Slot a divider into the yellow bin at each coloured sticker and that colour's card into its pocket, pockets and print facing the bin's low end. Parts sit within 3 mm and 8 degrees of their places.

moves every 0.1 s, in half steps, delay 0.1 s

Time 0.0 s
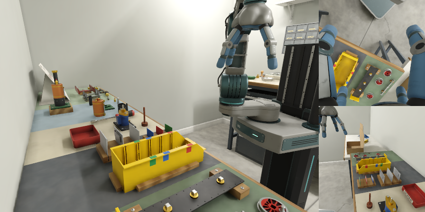C516 R570509394500600500525500403161t500407658i593500658m500593658r407500658e587472458

hold
B505500500
B518500500
B533500501
B544500501
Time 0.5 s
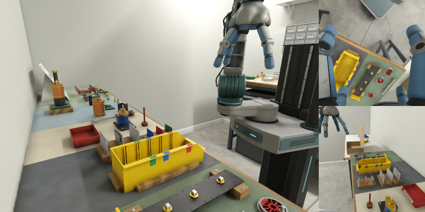C516 R565508393500600500525500403161t500407658i593500658m500593658r407500658e583472458

B549500501
B548500501
B539500501
B526500500
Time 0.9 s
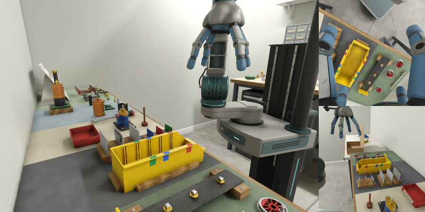C516 R544509387500600500526500403161t500407658i593500658m500593658r407500658e563472452

hold
hold
hold
hold
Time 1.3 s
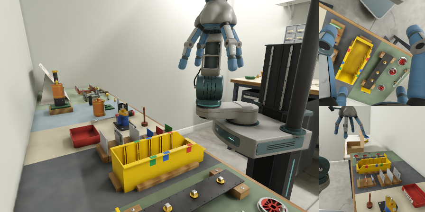C516 R541509387500600500526500403161t500407658i593500658m500593658r407500658e557472450

hold
hold
hold
hold
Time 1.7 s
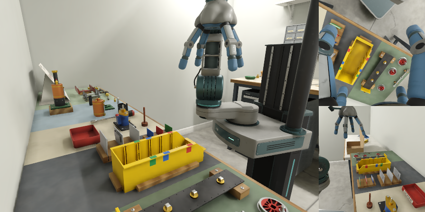C516 R540509386500600500525500403161t500407658i593500658m500593658r407500658e557472450

R498500500t500507500i493500500m500493500r507500500
R494500502500498500500t500512500i488500500m500488500r512500500
R486502505500492500500t500511500
R475506508500488500500t500511499i489500499m500489499r511500499
R465508510500482500500t500511500i489500500m500489500r511500500
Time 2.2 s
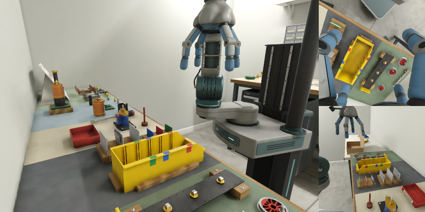C516 R539509387500600500528500404147t500417658i583500658m500583658r417500658e557472451

R457512511500478500500t500511500i489500500m500489500r511500500
R451518511500476500500t500512500i488500500m500488500r512500500
R451522513500476500500t500511500i489500500m500489500r511500500
R451528513500476502500t500511500i489500500m500489500r511500500
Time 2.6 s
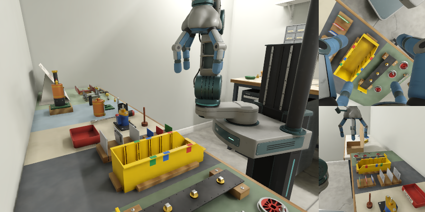C516 R530512389501600500542500409121t500431658i571500658m500571658r429500658e556472451

R451534513500476502500t500512500i489500500m500489500r511500500
R451538513500476500500t500512500i489500500m500489500r511500500
R451542513500478500500t500512500i488500500m500489500r511500500
R451546513500476502500t500512500i488500500m500488500r512500500
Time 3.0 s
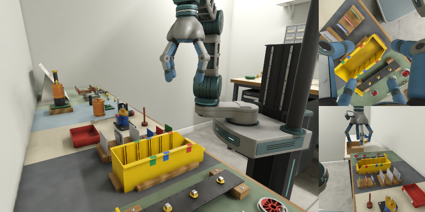C516 R520519392501600500558500418094t500445658i558500658m500558658r442500658e554472452

R451548513500476502500t500512500i488500500m500488500r512500500
R453550513498476500500t500513500i488500500m500487500r512500500
R453552513498476500500t500513500i487500500m500487500r513500500e488502497
R451550513498476500500t500513500i487500500m500487500r513500500
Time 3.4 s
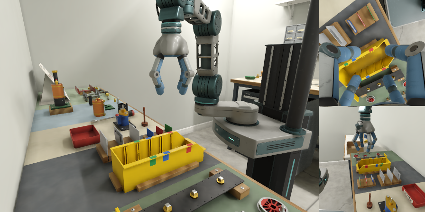C516 R509529394500600501571500430065t500460658i545500658m500545658r455500658e551473452

R451548511500476502500t500513500i487500500m500487500r513500500
R451546513500476502500t500506500i487500500m500487500r513500500
R453544513500476502500i498500499m500498499r505500499
R451540513500476502500t500505498i493500497m500493497r507500497
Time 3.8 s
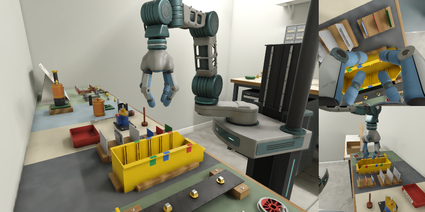C516 R499540397500600500583500444035t500475658i530500658m500529658r470500658e547474451

R451534513500476500500t500502500i496500500m500496500r504500500
R451528513500476500500t500504498i493500498m500493498r506500498
R453524513500476502500t500505498i490500497m500490497r510500497
R455520511500478502500t500499501i499500501m500499501r501500501
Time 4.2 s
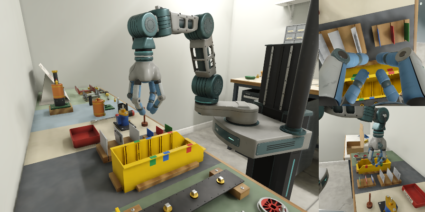C516 R488548400501600500592499460027t500478657i524500657m500524657r477500657e541477448

R461514510500482502500t500501500i498500500m500498500r502500500
R471510508500486500500t500496501i504500502m500504502r496500502
R482506505500492500500r497500501
R492502501500496502500t500498501
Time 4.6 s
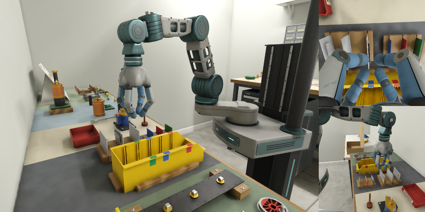C516 R480551402501600500596500473022t500479657i521500656m500520656r480500656e536479447

R496502500
R500500500
hold
hold
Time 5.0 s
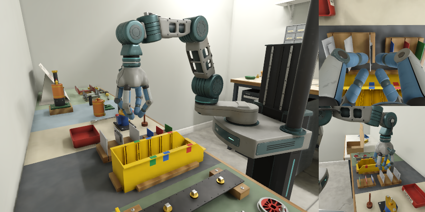C516 R479551402500600500597500475027t500477657i523500657m500523657r477500657e535479446

R500504500
R500512500
R500522498
R500532498
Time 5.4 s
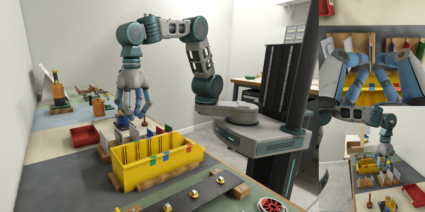C516 R479553402500600500597500475027t500477658i523500657m500523657r477500657e535479446

R500540498498500498500
R498542498
R498540500
R500534498t500505500i496500500m500496500r504500500
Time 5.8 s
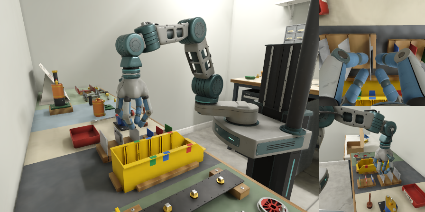C516 R479562402501600500597499475027t500477658i523500657m500523657r477500657e534480446

R502522500
R500512500t500505500r504500500
Rt500505500i496500500m500496500r504500500
R500502500t500505500i496500500m500496500r504500500
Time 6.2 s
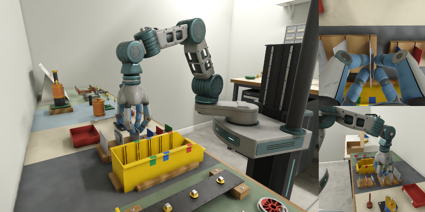C516 R479566401501600499597499475018t500482658i519500657m500519657r481500657e533481445

Rt500503500r504500501
Rt500500499i501500500m500501500r504500500
Rt500503498i498500499m500498499r502500499
R500498500t500507497i492500496m500492496r507500496
R500492500t500511495i486500493m500486493r512500493
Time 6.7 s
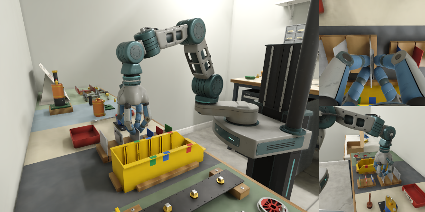C516 R479566401501600499597499475015t500484657i518500657m500518657r484500658e533481445

R500472500t500511495i485500492m500484492r514500492
R500448500
R502432494
R505424484i486500493m500486493
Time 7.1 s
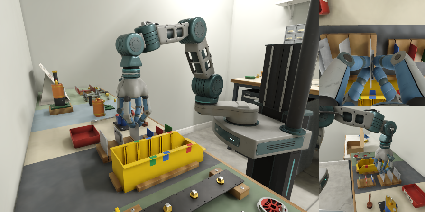C516 R479558401501600499597499475011t500486657i516500656m500516657r486500656e534480446

R510436467
R518456443
R525478423
R528492410
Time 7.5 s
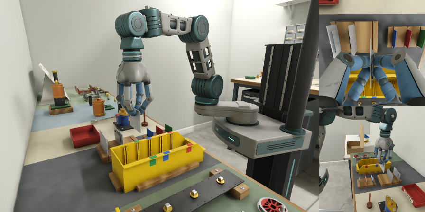C516 R482546392500600499597499475011t500486657i516500656m500516657r486500656e535479442

R530498404
R530500404
R527500416
R522502431
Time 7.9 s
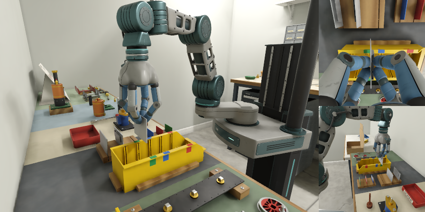C516 R488546372501600500597499475011t500486657i516500656m500516657r486500656e534481429

R515502455
R508500474
R503498490
hold
